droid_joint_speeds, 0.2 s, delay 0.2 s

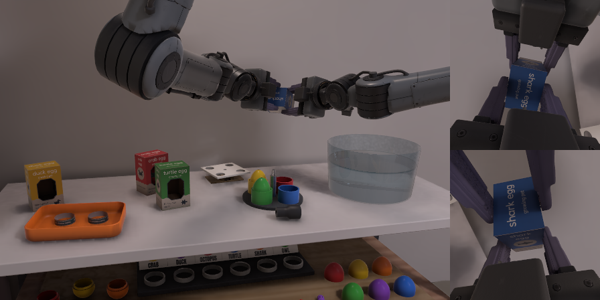R joints 6 16 -57 92 36 -15 -58, 522 -5 219, 94 28 -22, 28 -21 94, 49. L joints -1 28 -31 101 -16 -5 -65, 499 51 237, 68 -69 -25, -21 15 -97, 50. Torso joints 698. Base. Camera -522 402 371, 95 -21 -25, -21 -98 0

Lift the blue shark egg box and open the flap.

[0.01, 0.04, 0.08, 0.08, -0.21, -0.23, 0.30, 0.53, -0.09, -0.06, 0.00, -0.16, 0.16, 0.48, -0.18, 0.48, -0.002, 0.000, 0.000, 0.00]
